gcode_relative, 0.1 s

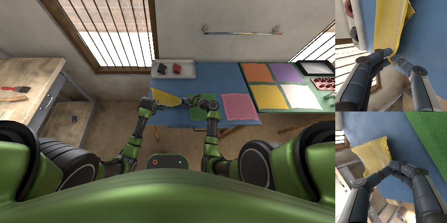R 551 -122 822, 36 54 -76, -43 -63 -65, 0, tips 0 -6 142, 12 3 144, -12 8 145. L 550 93 819, 76 -13 -64, -63 11 -77, 0, tips 0 7 147, 12 -6 148, -12 -6 148. Base. Head 0 63. Camera 96 0 1575, 45 0 -89, 0 -100 0

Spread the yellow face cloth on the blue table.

T1 G91 G1 X-7.0 Y-0.7 Z-4.6 A-0.2 B0.2 C0.6 S0.0
T2 G91 G1 X-6.9 Y-0.2 Z-5.9 A0.0 B0.7 C-0.3 S0.3
